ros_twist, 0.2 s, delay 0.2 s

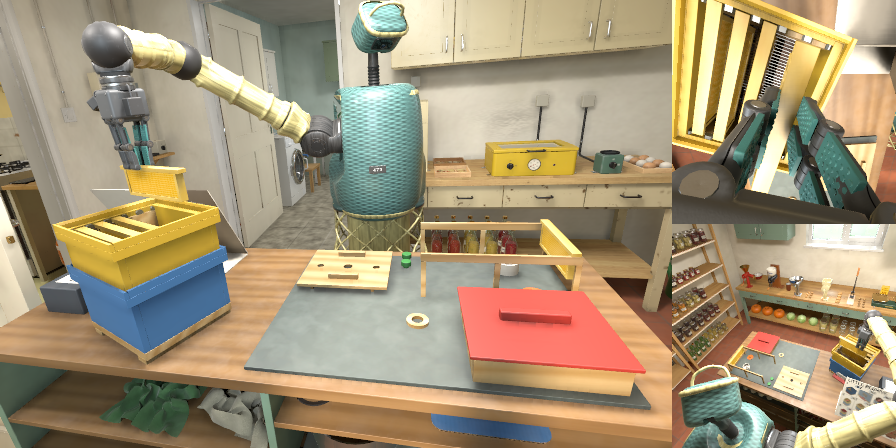R 739 -537 384, 0 1 -100, -88 47 0, 19. Base. Camera 1518 -21 497, -94 -10 -34, -8 99 -7

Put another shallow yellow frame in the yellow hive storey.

twist: {linear: {x: -0.002, y: -0.006, z: -0.019}, angular: {x: -0.01, y: -0.02, z: -0.03}}
gripper: {position: 0.010}
cmd_vel: {linear: {x: 0.000, y: 0.000}, angular: {z: 0.00}}
